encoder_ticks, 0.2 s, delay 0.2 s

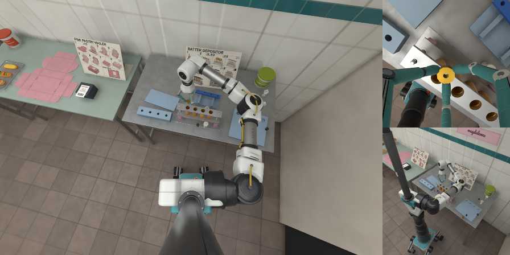R joints 85 17 -78 74 -99 98 -31, 577 16 205, 0 -1 -100, -6 -100 1, 23, tips 0 -18 199, 16 9 199, -15 9 199. Torso joints 446. Base. Head 0 69. Camera 38 -6 1095, 36 0 -93, 0 -100 0
3011,2246,1157,2885,924,3165,1690,23,0,-18,199,16,9,199,-15,9,199,446,0,0,2048,2048,2829

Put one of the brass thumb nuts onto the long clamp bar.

3015,2168,1144,2867,914,3152,1650,8,0,-2,194,-4,-5,190,5,-4,190,446,0,0,2048,2048,2829
